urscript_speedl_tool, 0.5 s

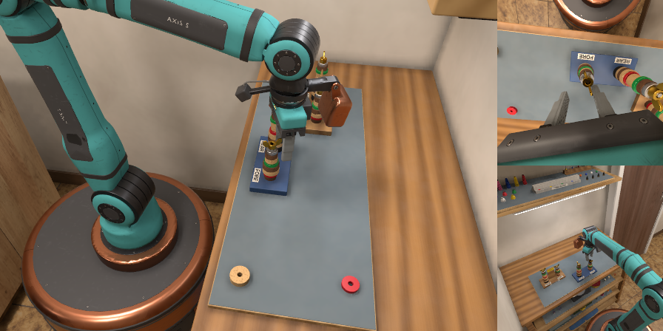R 75 578 635, 0 100 0, -17 0 99, 44. Camera 712, 0 71 71, 100 0 0

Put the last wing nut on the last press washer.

speedl(in_tool([0.074, -0.029, 0.001, 0.01, 0.00, -0.10]), a=5)
rq_move(154)
